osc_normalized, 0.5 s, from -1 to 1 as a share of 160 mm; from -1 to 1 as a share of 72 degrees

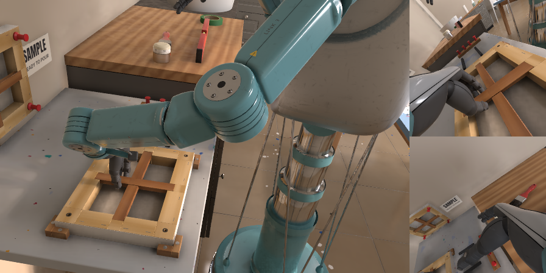R 460 -44 348, 7 87 -49, 86 -30 -41, 96, tips 15 -12 123, 21 106 124, 4 106 125. L 378 412 37, -7 -3 -100, -37 93 -1, 18, tips 15 -27 125, 24 -59 126, 6 -60 125. Base. Camera -25 917 579, 31 -78 -54, -90 -43 10

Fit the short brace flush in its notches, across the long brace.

[0.000, 0.000, 0.000, 0.000, 0.000, 0.000, -1.00, 0.000, 0.000, 0.000, 0.000, 0.000, 0.000, 0.000, 0.000, 0.000, 0.002, -0.004, 0.018, 0.007, 0.003, 0.000, 0.49, -0.019, 0.143, 0.040, 0.014, -0.096, 0.026, 0.002, -0.076, 0.019, 0.000, 0.000, 0.000]
